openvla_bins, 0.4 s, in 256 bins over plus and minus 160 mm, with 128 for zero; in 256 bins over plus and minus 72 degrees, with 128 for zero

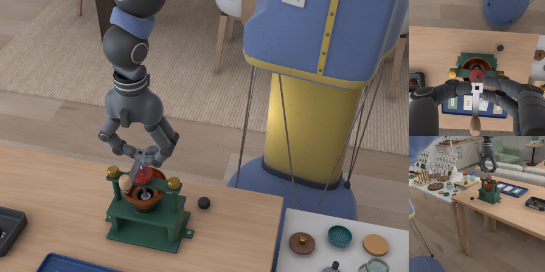R -130 43 995, 1 74 67, 97 16 -19, 15, tips 0 -19 157, 15 18 159, -15 18 160. Camera 925, 0 -74 -67

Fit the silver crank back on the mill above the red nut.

127 134 134 128 128 128 2 128 128 128 128 128 128 128 128 128
